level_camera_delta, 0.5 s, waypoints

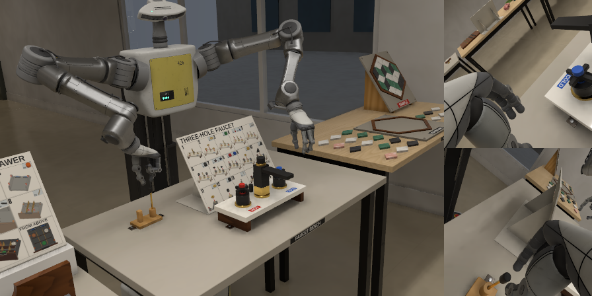R -291 559 1456, 0 100 0, 67 0 74, 10, tips 15 30 134, 17 66 134, 7 47 79, -11 44 70. L 280 545 1677, 0 100 0, -46 0 89, 46, tips 14 -20 134, 26 -82 136, 7 -82 135, -11 -44 71. Base. Camera 717, -2 30 95, 100 6 0

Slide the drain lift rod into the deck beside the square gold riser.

R504537506500500500505t500498500i499506502m499500501r500499501 L500500500500500500501t500500500i500500500m500500500r500500500 B500500500
